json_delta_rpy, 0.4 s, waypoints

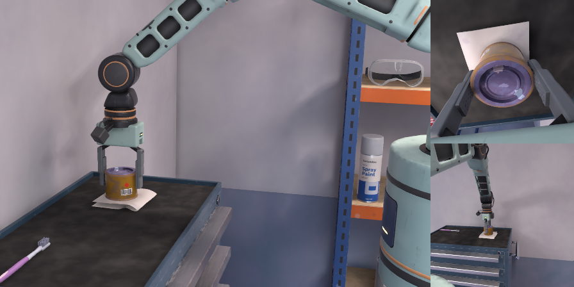R 703 14 40, 0 0 -100, 100 0 0, 67. Camera 271 1157 413, 19 -95 -23, -98 -21 2

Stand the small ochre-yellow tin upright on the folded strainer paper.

{"arm": {"position": {"x": 0.1, "y": 0.0, "z": -8.0}, "grip": 0.72}}
